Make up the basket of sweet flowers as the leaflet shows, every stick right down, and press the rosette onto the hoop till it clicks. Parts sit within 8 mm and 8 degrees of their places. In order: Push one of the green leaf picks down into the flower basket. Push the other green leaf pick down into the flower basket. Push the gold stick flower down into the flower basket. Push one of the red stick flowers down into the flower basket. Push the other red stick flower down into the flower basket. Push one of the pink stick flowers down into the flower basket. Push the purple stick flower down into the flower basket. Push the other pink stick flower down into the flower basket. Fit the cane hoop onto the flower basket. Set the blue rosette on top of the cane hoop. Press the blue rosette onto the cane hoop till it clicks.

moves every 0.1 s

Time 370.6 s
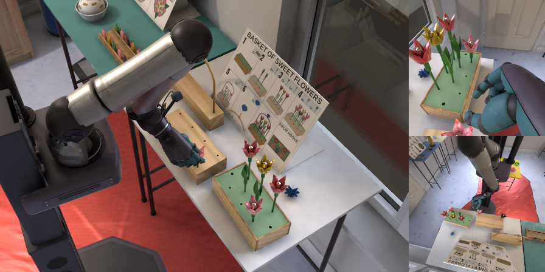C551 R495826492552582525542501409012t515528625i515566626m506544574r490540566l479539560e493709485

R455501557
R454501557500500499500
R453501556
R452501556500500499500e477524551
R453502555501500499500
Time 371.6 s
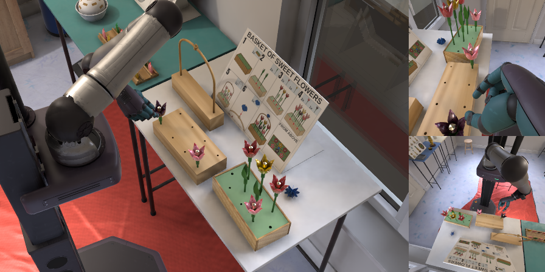C551 R459828537554580525542500409012t515528625i515566626m506544574r490540566l479539560e474727525

R482502520
R490501510
R495500504501500500500
hold
hold
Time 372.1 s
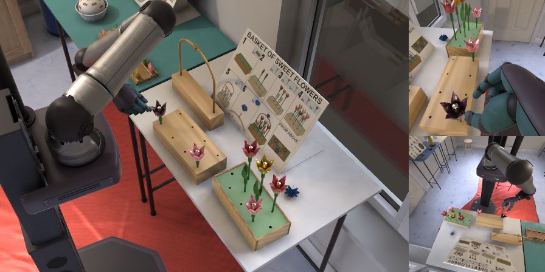C551 R454828542555580526543500410012t515528625i515566626m506544574r490540566l479539560e470730528

hold
hold
hold
R501499498
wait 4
R501506499
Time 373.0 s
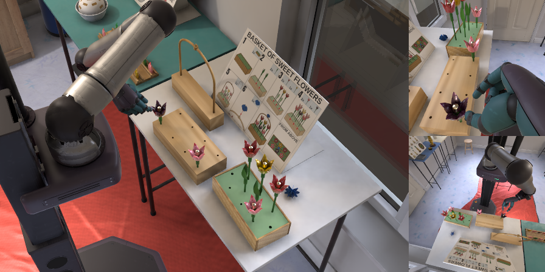C551 R454828542555580526543500410012t515528625i515566626m506544574r490540566l479539560e471730528

R502514499
R504527501
R507538502
R509542503
R511540504
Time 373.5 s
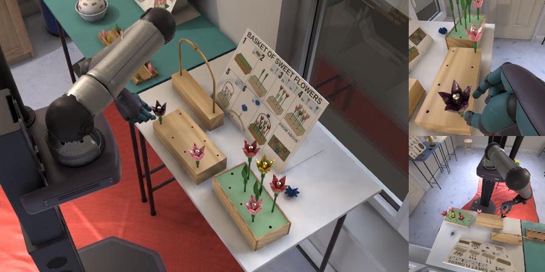C551 R457841543555580526542500409012t515528625i515566626m506544574r490540566l479539560e470738531

R514531505
R516522506t500506500i500493500
R515513505
R512506504i501493500
R507502501t500505500i501493500
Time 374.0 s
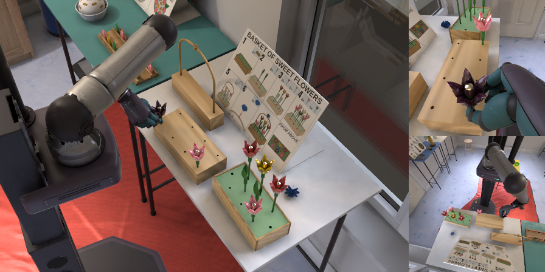C551 R462849546555580526543500410004t515533625i516560626m506544574r490540566l479539560e471744531

Rt500505500i501493500
Rt500500499
Rt500503499i500495498m500500499r500500499l500500499
Rm500500498r500500498l500500498
hold
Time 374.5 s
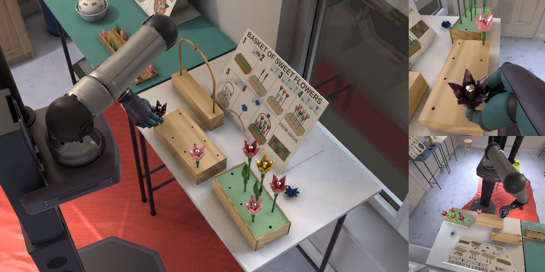C551 R463849546555580526543500410002t514533625i516557626m506544573r490540565l479539558e471743531

Rt501504499m500500498r500501498l500500498
hold
R500495499
R500489499
R500479499
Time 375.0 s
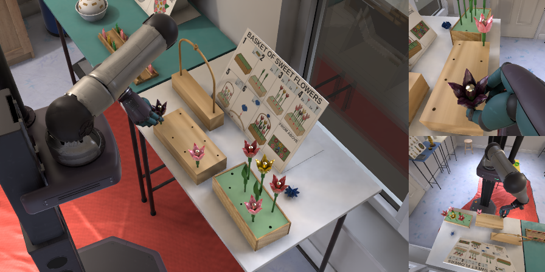C551 R463847546554580526543500410002t515533625i516557626m506544571r490541563l478539557e471742530

R500468499
R500460498e507471489
R501455498
R507454492
R518455485500501500500
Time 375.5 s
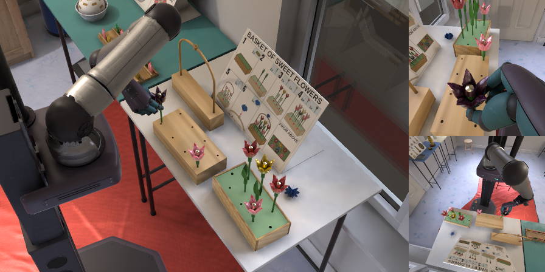C551 R464831545554580526543500410002t515533625i516557626m506544571r490541563l478539557e474730526

R530458476
R541462468500502500500
R549467463500503500500
R554475460500504499500e524466447
R556483458500504499500e522473447
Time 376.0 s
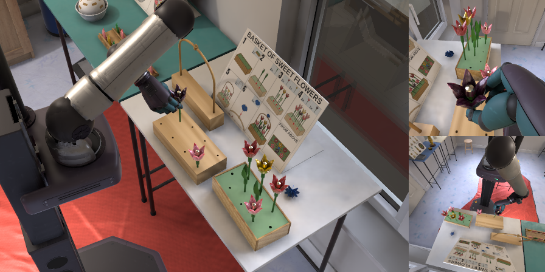C551 R483817532555580524539500408002t515533625i516557626m506544571r490541563l478539557e483713508

R556491455500504499500
R554496452500504500500
R549500447500504500500
R542501441500504500500
R534500435500504500500e507485452
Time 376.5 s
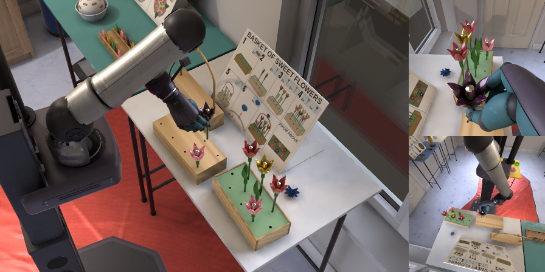C551 R504816511556580521534500406002t515533625i516557626m506544571r490541563l478539557e489705487

R526499431500504500500e504485452
R521499429500504500500e502486452
R519502429500504500500e500488454
R520505430500504500500e500492456
R524512434e503500459
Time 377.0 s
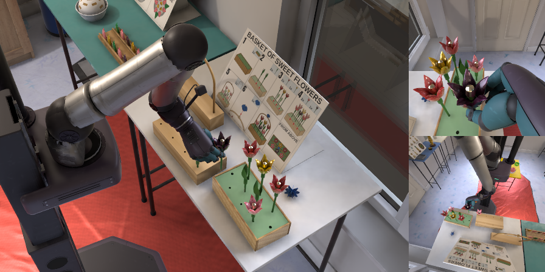C551 R513817486557580518530500405002t515533625i516557626m506544571r490541563l478539557e491699468

R530520441500503500500e508510464
R533527452499503500500e513519471
R533531465
R527528477
R518522487500501500500
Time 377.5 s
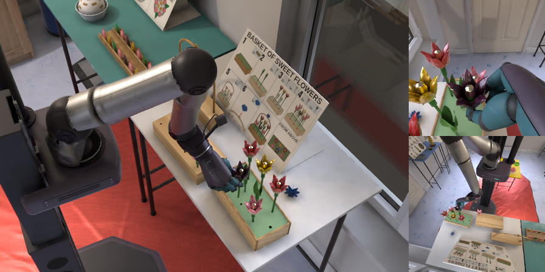C551 R527828466558580516527500404002t515533625i516557626m506544571r490541563l478539557e496706456

R509514493
R504508497
hold
hold
R499500500
hold
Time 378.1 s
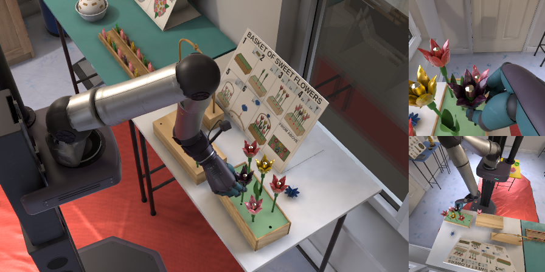C551 R529831465558580516526500403002t515533625i516557626m506544571r490541563l478539557e498710456

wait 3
R498500500
hold
hold
R499499500
hold
hold
R499503500
R499507500
R499510500
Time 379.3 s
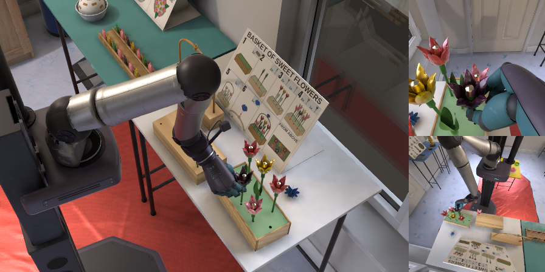C551 R529832466558580516526500403002t515533625i516557626m506544571r490541563l478539557e498711456

R499510500
R499508500
hold
hold
hold
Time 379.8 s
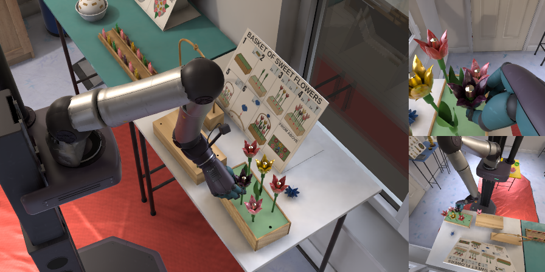C551 R529835466558580516526500403002t515533625i516557626m506544571r490541563l478539557e500714457

hold
R499503498501500499500
R499508498502500499500
R498513497503500498500
R498517497
R498519498502500499500
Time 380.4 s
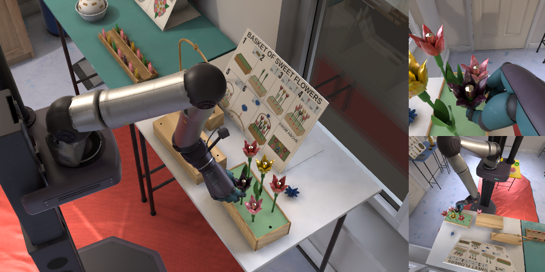C551 R529839465559579517526502403002t515533625i516557626m506544571r490541563l478539557e501718456

R498520499
R499516500
R499511499
R499506499
hold
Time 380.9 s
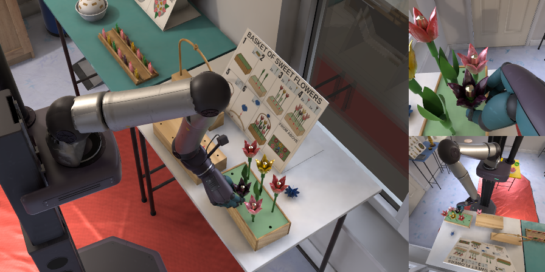C551 R528845465559578518526503403002t515533625i516557626m506544571r490541563l478539557e504724456

Rt501504499i500497499m500500499r500500499
hold
hold
R498499500t500502500i500498500
R496499499t500499500i500499500m500500501r500500501
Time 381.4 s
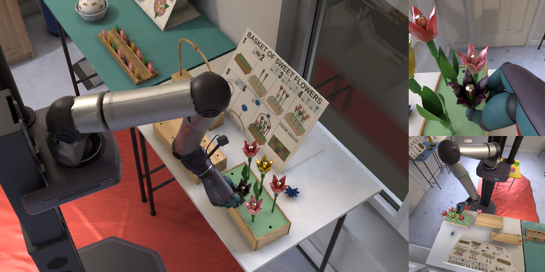C551 R528846465559578518526503403002t515533625i516558626m506544570r490541563l478539557e504724456

R492498498t500497500i500502500
R488496497t500495500i500504500
R484488496t500492500i499510499m500500501l500500501
R482479495t500496500i499508499m500500502r500500502l500500502
R483465495
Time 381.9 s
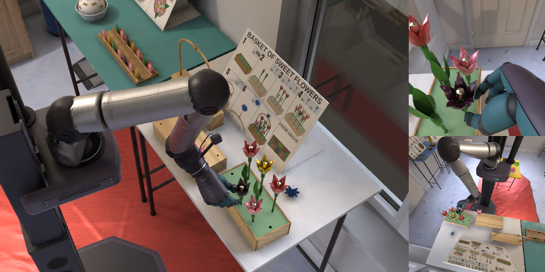C551 R523841464559578518526503403013t515526625i515565625m506544573r490541564l478539558e503722456

R485456496t500502500i500501500m500500502e481457492
R488457497l501500501
R491466498r500499501
R495480498
hold
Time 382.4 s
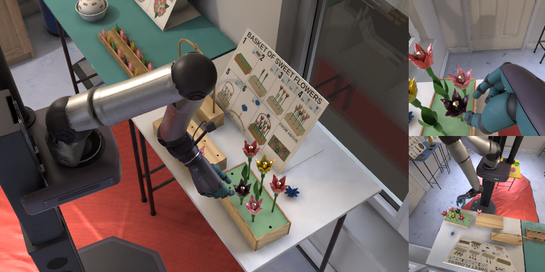C551 R519827463559578518526503403012t515528625i515566626m507544574r490540566l479539559e496707453

hold
hold
hold
R495499505500501499500t500489500i500511500
R489499513500502499500t500478500i500521500
R478500527500505497500
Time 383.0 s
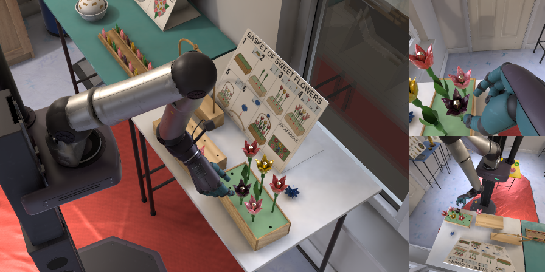C551 R518827464560578518525503403026t515519625i515576626m507544574r490540566l479539559e496707455

R468500539500509495500t500487499
R460501551499513492500
R456501557499516490500e513544565
R454502559499517489500e508548568
R454503558499517490500e500545568
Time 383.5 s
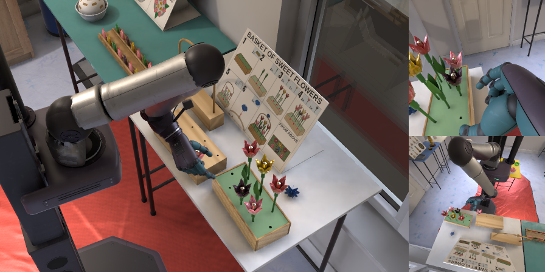C551 R504827483570571506508500400044t515506624i515587626m506544574r490540566l479539559e501721476

R458504552499514491500e489532570
R463504545500511493500e483522563
R473503533500508495500
R481502522
R490502511
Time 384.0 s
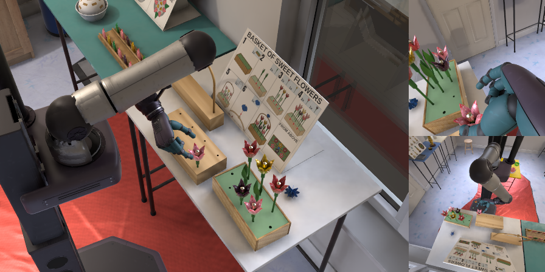C551 R490828501576564494492499400044t515506624i515587626m506544574r490540566l479539559e496731499

hold
hold
hold
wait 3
R501499498
hold
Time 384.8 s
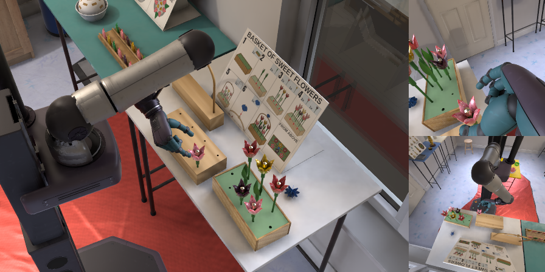C551 R489829502576564493492500400044t515506624i515587626m506544574r490540566l479539559e495731500

hold
hold
hold
R501505499
R502511498
R503520498
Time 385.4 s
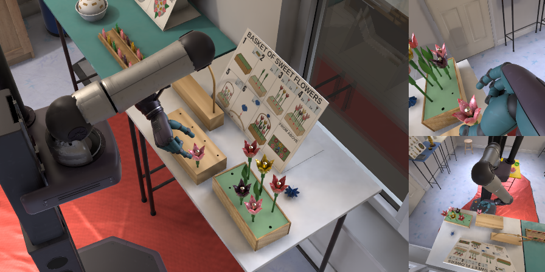C551 R490831502576564493492500400044t515506624i515587626m506544574r490540566l479539559e495732501

R505526498
R508526498
R510522498t500506500i500496500
R511514497
R509507496t500506500i500496500
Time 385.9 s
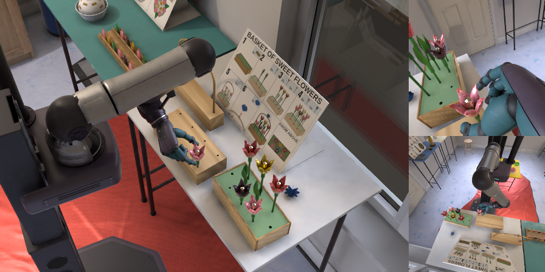C551 R494840501577564493492499400038t515511624i515583626m506544574r490540566l479539559e496739502

R506502496t500504500i500496500
Rt500504500i500495500
hold
Rt500503500i499495500
Rt500504500i499495500
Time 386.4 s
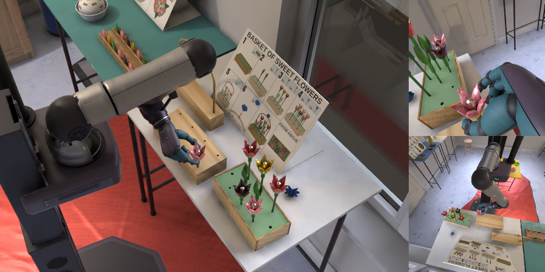C551 R495840501576564493492500400030t515516624i515577626m506544574r490540566l479539559e496739501

Ri500495500
Rt500504500i500494500
Rt500499500i500494500
Ri500494500
Rt501503500i501497499
Ri501497499m500500498r500501498l500500499
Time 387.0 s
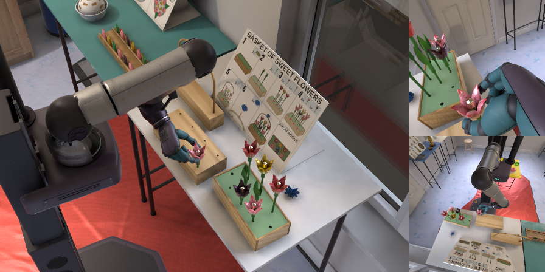C551 R495840501576564493492500400026t514516624i515571626m507544574r490540566l479539559e496739501

Rt501506500i501496499m500500497l500500498
Rr500500497
Rt500504500m500500498r500500498l500500498
R499496499
R500490499
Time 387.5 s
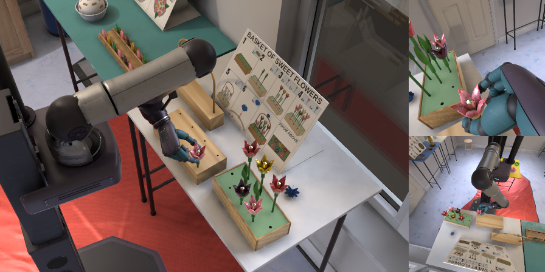C551 R495839501576564493492500400025t515517625i515571625m507544571r490540563l478539557e496739501

R500480499
R500469498
R499460498e499467486
R499455498
R505454494
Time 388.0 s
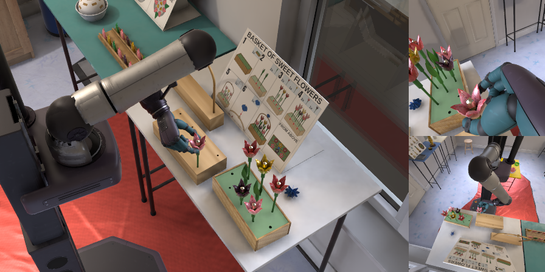C551 R495826501576564494492500400025t515517625i515571625m507544571r490540563l478539557e496728497

R513454486
R525459477
R535468467
R543482462e501471452
R546497460
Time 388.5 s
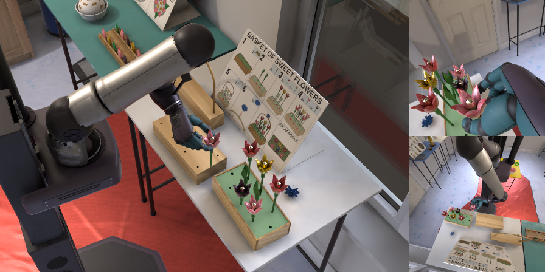C551 R507812490576564493492500400025t515517625i515571625m507544571r490540563l478539557e495711482

R543512463
R536523470
R525526479
R514521487
R506514493
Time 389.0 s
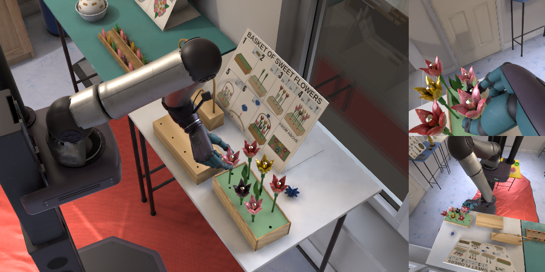C551 R520821481576564493492500400025t515517625i515571625m507544571r490540563l478539557e499714473

R502508497
R500505499501500500500
hold
hold
hold
R499503499
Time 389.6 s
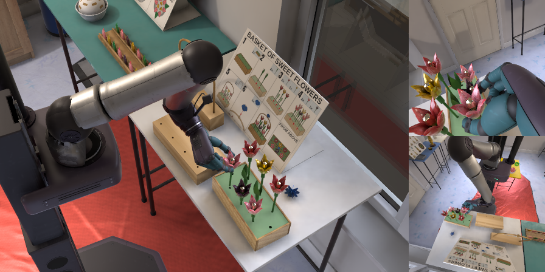C551 R520823480576564494492500400025t515517625i515571625m507544571r490540563l478539557e499716473

R499507499
R499510500
R499511500
R499508500
hold
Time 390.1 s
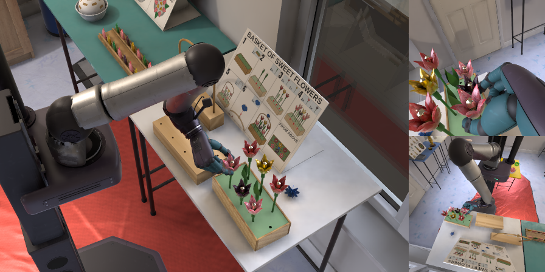C551 R520826480576564494492500400025t515517625i515571625m507544571r490540563l478539557e501719474

hold
hold
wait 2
R499504499
R498508499500500499500
R497514498500500498500
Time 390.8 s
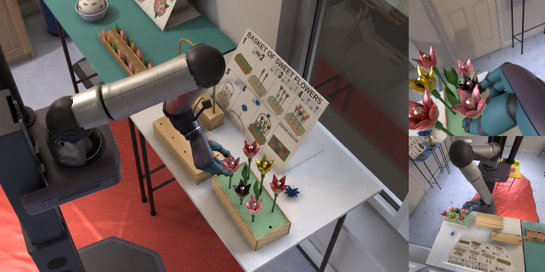C551 R520828480577564494492500400025t515517625i515571625m507544571r490540563l478539557e501721475

R497517498
R498519498
R498519499501500499500e506521502
R499516500e505518501
R499511499
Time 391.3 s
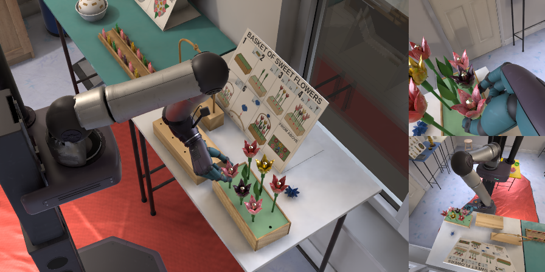C551 R520836480578563494491501400025t515517625i515571625m507544571r490540563l478539557e503728477

R499506499500500500500
hold
hold
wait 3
R498500500t500502500i500498500
R497499500t499500500i499500500
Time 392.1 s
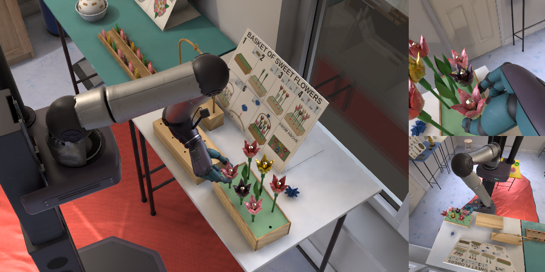C551 R519837480578563494491501400025t515517625i515571626m507544571r490540563l478539557e504730477

R493498500t500498500i500502500
R490495500t500496500i500504500
R488487500t501490500i501512500m500500501r500500501l500500501
R488478500t500489500i500515500m500500502r500500502l500500502
R491474500t500493500m500500503
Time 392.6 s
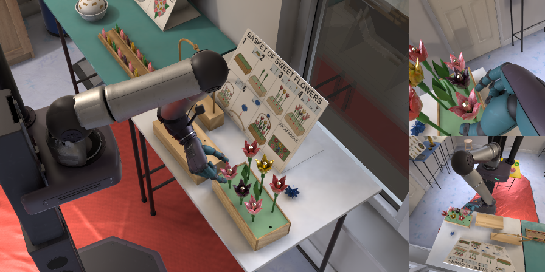C551 R515832481578563494492501400042t515507625i515585626m507544572r490540564l478539558e503728478

R493476499r500500502
R496484499i500501500l501500501
Rm500500501
hold
hold
hold
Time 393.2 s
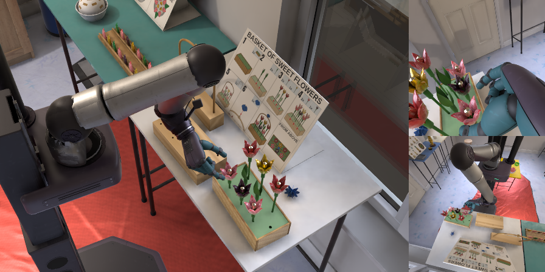C551 R514827481578563494491501400045t515506625i515587626m507544574r490540566l479539559e501722477

R498496505500498500500t500509500i500489500
R495491512500495501500
R492483525500489503500t500508499i500490499
R489477535500484504500t500508499i500493499
R488474543500479505500t500508500i500495500
